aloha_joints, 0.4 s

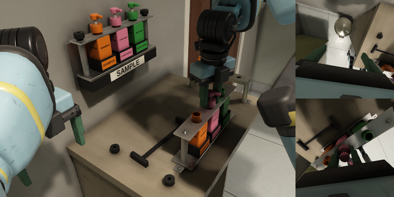R joints 149 28 -104 121 -70 77 112, 389 -79 929, -1 0 -100, -40 -92 0, 33. L joints 140 56 -93 99 102 -100 44, 517 322 978, 0 0 -100, 0 -100 0, 110. Torso joints 329. Base. Camera 162 465 1309, 54 -65 -54, -79 -61 -6
[2.447, 0.969, -1.618, 1.721, 1.779, -1.751, 0.767, 1.00, 2.604, 0.482, -1.816, 2.120, -1.213, 1.349, 1.953, 0.30, 0.329, 0.000, 0.000, 0.000]

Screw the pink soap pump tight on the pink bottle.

[2.447, 0.968, -1.618, 1.719, 1.779, -1.752, 0.766, 1.00, 2.626, 0.475, -1.839, 2.123, -1.214, 1.330, 2.029, 0.24, 0.328, 0.000, 0.000, 0.000]
